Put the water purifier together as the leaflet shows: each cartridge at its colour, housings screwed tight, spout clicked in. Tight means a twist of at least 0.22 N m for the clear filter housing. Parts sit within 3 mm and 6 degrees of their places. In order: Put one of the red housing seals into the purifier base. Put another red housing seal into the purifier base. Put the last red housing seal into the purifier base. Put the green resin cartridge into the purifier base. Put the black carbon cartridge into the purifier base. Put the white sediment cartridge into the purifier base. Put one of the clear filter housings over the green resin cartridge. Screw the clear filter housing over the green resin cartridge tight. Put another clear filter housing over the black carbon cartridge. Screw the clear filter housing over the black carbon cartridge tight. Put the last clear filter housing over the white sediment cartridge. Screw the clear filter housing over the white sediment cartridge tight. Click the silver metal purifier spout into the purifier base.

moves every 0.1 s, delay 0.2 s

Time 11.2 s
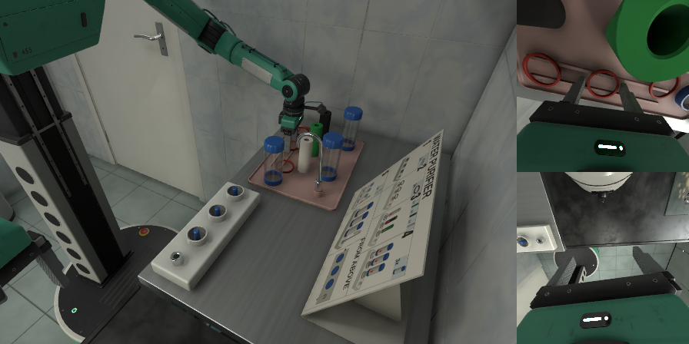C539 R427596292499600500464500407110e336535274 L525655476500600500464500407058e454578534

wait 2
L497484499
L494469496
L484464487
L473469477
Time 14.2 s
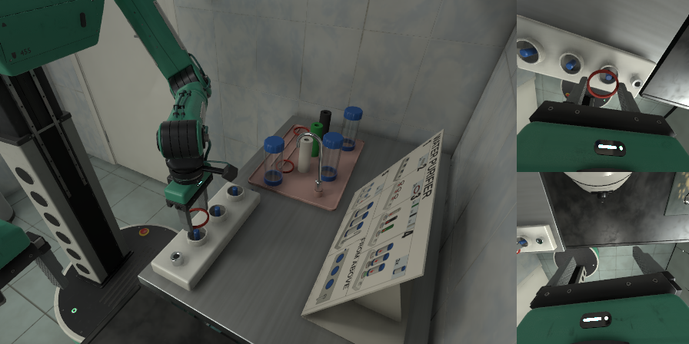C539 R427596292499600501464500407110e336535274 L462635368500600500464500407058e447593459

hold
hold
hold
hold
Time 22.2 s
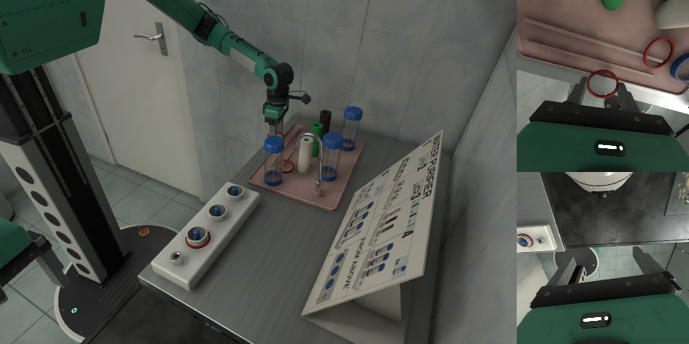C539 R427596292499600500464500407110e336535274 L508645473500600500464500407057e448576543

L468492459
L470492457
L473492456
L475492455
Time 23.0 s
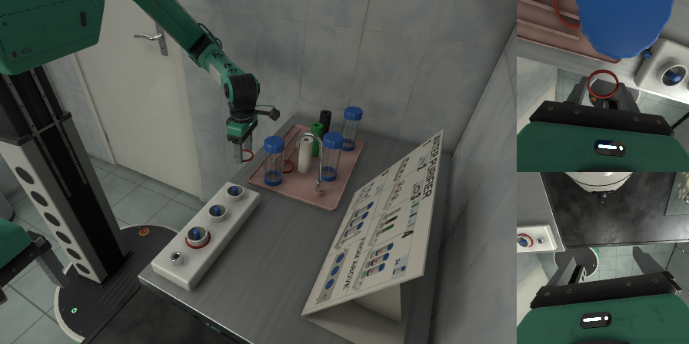C539 R427596292499600500464500407110e336535274 L484639435500600500464500407057e450589519

L486492451
L487492451
L488492451
L488492451
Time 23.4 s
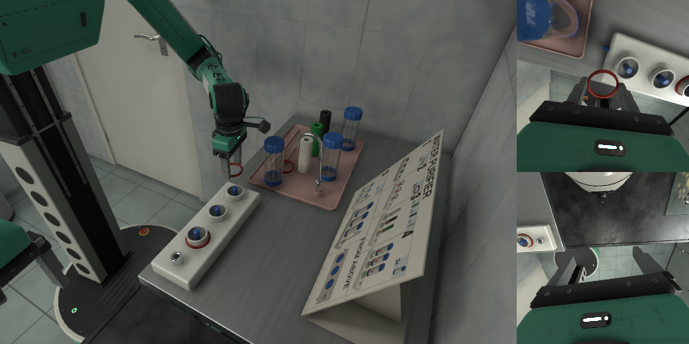C539 R427596292499600501464500407110e336535274 L478636413500600500464500407057e451594499

L488494453
L490500461
L492507472
L496506486
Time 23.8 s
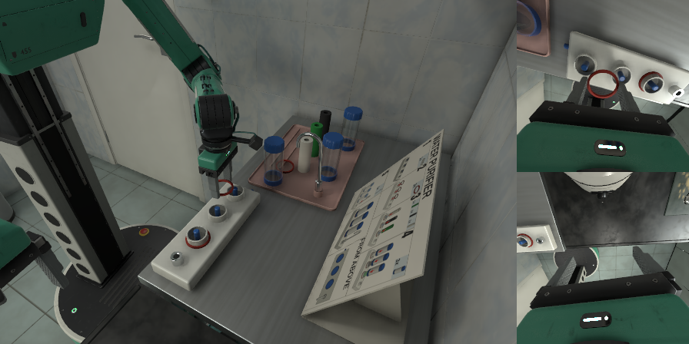C539 R427596292499600501464500407110e336535274 L473633391500600500464500407057e451594479

hold
L499499501
hold
hold
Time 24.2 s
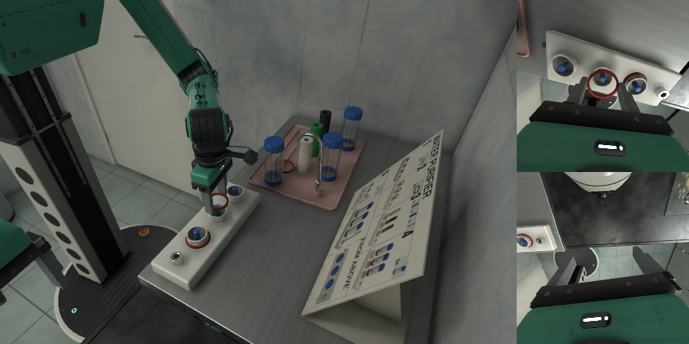C539 R427596292499600501464500407110e336535274 L472635386500600500464500407057e451594476

hold
L500509502
L500519502e500501501
L500521502
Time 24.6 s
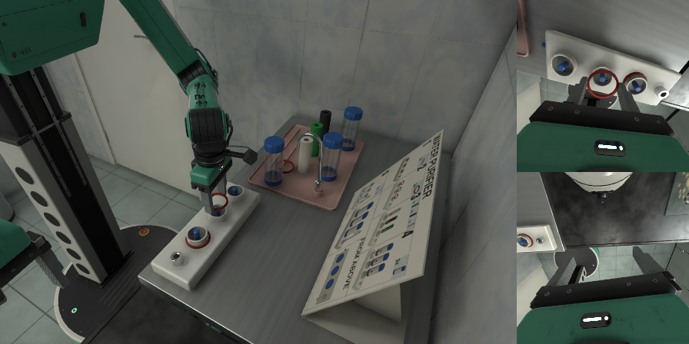C539 R427596292499600501464500407110e336535274 L472636385500600500464500407057e450595476

L500517501
L499515502
L499513501
L499508501
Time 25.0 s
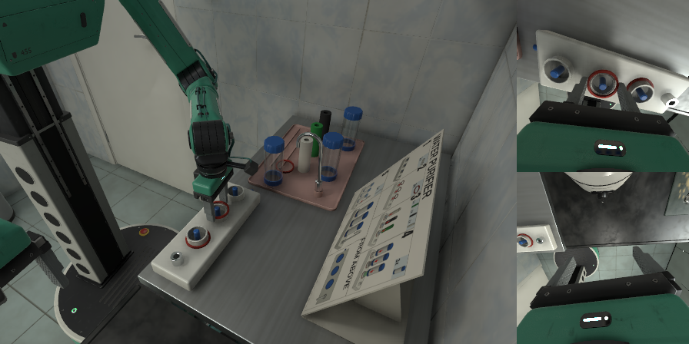C539 R427596292499600501464500407110e336535274 L472645386500600500464500407057e449596476

L499502501
hold
hold
L500499502500500500515
L500499501500500500512
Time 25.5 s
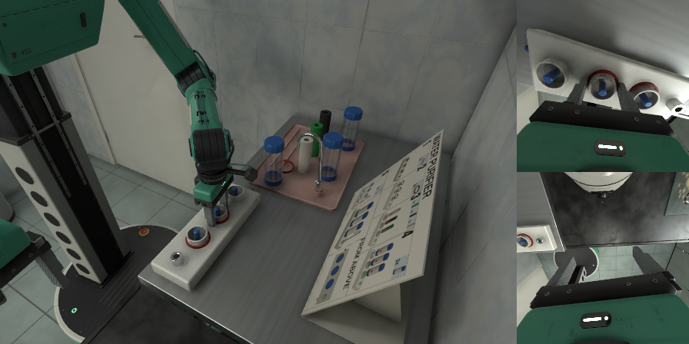C539 R427596292499600501464500407110e336535274 L472648386500600500464500407057e449596476

hold
L499499501
hold
hold
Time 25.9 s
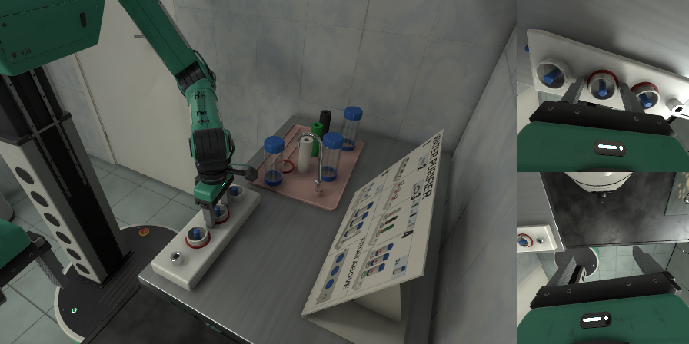C539 R427596292499600501464500407110e336535274 L472648386500600500464500407069e449596476

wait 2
L500483501
L500466503500503500500
L503455507500510499500
L506452514500518499500
L511455525499525500500
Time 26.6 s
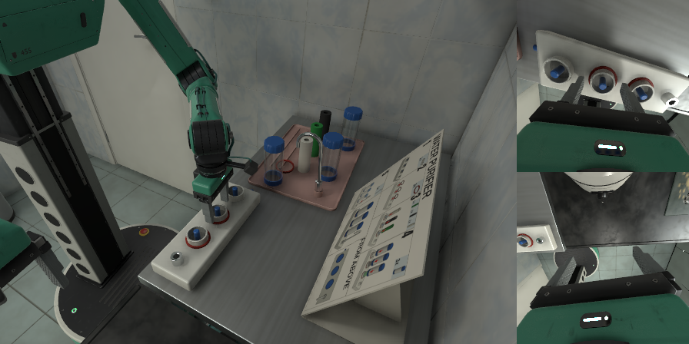C539 R427596292499600501464500407110e336535274 L472638386500600500460500408069e452594478

L515463535499530500500
L519473543499535499500e529476543
L521481547499538499506
L524485548498541500500
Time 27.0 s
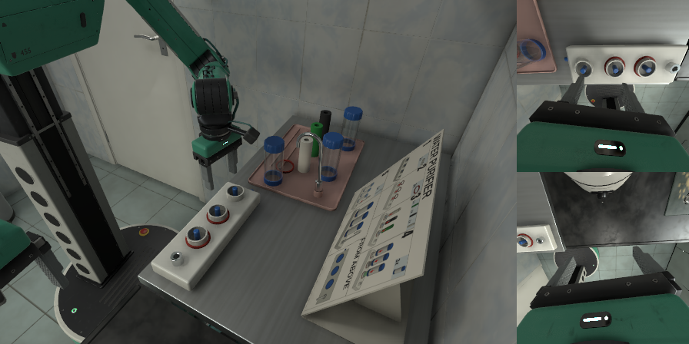C539 R427596292499600501464500407110e336535274 L477621398501600498428500431069e463586492

L525487546498543500500
L528487543498544500500
L531487541498544500500
L533487539498544501500
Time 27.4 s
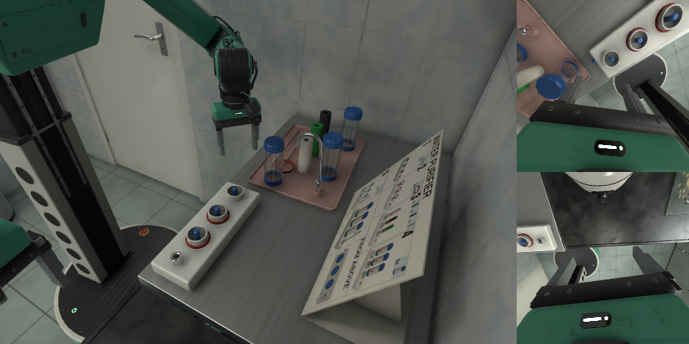C539 R427596292499600501464500407110e336535274 L487614418501600495401500487075e471573513

L535488537498545501500
L538490535498544501500
L539496534498542501500
L535512530498540501500
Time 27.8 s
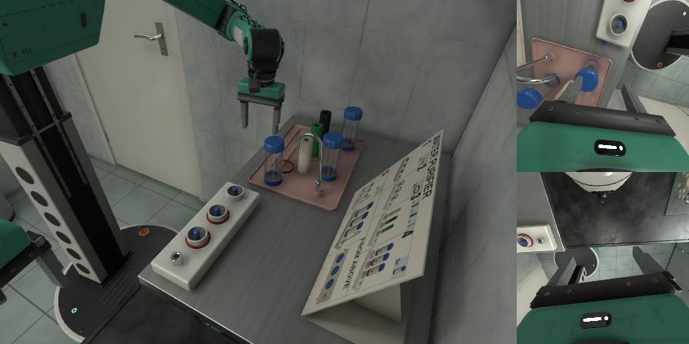C539 R427596292499600501464500407110e336535274 L502609434496600493414500551075e475560527

L529528525498537501500
L519542518499533501500
L510548511499529501500
L503545505500522500500
